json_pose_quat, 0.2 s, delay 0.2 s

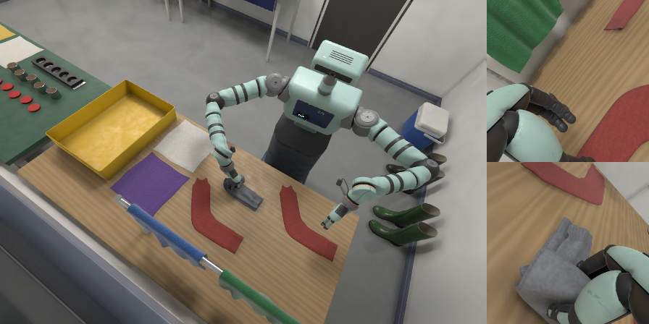R 559 -191 841, -2 -8 -100, 30 95 -9, 10, tips 14 29 104, 18 51 105, 3 52 105. L 565 245 952, 0 0 -100, -97 26 0, 40, tips 13 -13 104, 18 -66 106, 3 -66 106. Base. Camera 1013 -14 1832, -50 -16 -85, -46 88 10
{"right": {"position": [0.559, -0.191, 0.841], "rotation": [0.005, -0.151, -0.988, 0.043], "gripper": 0.010, "thumb": [0.014, 0.029, 0.104], "index": [0.018, 0.051, 0.105], "middle": [0.003, 0.052, 0.105]}, "left": {"position": [0.565, 0.245, 0.952], "rotation": [0.001, -0.610, 0.792, 0.000], "gripper": 0.040, "thumb": [0.013, -0.013, 0.104], "index": [0.018, -0.066, 0.106], "middle": [0.003, -0.066, 0.106]}, "base": [0.000, 0.000, 0.000]}

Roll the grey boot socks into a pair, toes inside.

{"right": {"position": [0.560, -0.185, 0.846], "rotation": [0.025, -0.132, -0.973, 0.185], "gripper": 0.000, "thumb": [0.013, 0.030, 0.104], "index": [0.018, 0.050, 0.105], "middle": [0.003, 0.052, 0.106]}, "left": {"thumb": [0.012, -0.012, 0.105], "index": [0.018, -0.065, 0.105], "middle": [0.003, -0.066, 0.105]}}
